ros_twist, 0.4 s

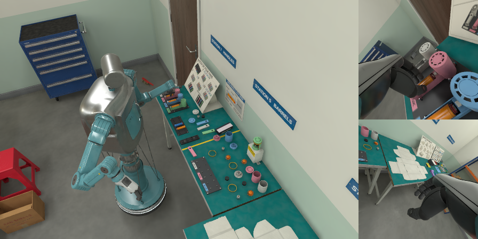R 287 -521 330, 1 0 -100, 91 -42 1, 38, tips 15 20 125, 21 73 125, 4 73 125. L 223 599 52, -3 5 -100, 49 -87 -6, 16, tips 15 -31 124, 21 -62 125, 4 -61 125. Base. Camera 712 -1126 1536, -17 68 -71, 98 17 -7

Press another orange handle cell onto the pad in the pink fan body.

right_twist: {linear: {x: 0.000, y: 0.000, z: 0.000}, angular: {x: 0.00, y: 0.00, z: 0.00}}
right_gripper: {position: 0.038}
right_thumb: {thumb_x: 0.000, thumb_y: 0.000, thumb_z: 0.000}
right_index: {index_x: 0.000, index_y: 0.000, index_z: 0.000}
right_middle: {middle_x: 0.000, middle_y: 0.000, middle_z: 0.000}
left_twist: {linear: {x: 0.002, y: 0.001, z: 0.002}, angular: {x: -0.09, y: -0.05, z: 0.02}}
left_gripper: {position: 0.004}
left_thumb: {thumb_x: 0.000, thumb_y: -0.005, thumb_z: 0.000}
left_index: {index_x: -0.001, index_y: 0.011, index_z: 0.000}
left_middle: {middle_x: 0.000, middle_y: 0.015, middle_z: 0.000}
cmd_vel: {linear: {x: 0.000, y: 0.000}, angular: {z: 0.000}}
